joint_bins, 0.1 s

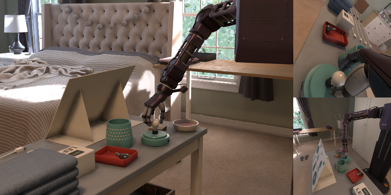R joints 84 51 -140 92 2 3 75, 448 -220 85, 0 0 -100, 61 79 0, 41, tips 13 12 104, 20 66 105, 6 66 105, -8 34 56, -18 33 50. Torso joints 788. Base. Camera -31 1165 516, 34 -91 -22, -94 -35 -1

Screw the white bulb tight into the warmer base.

119 124 144 109 99 165 123 131 128 128 128 128 128 128 128 128 128 128 128 128 128 128 128 128 128 128 128
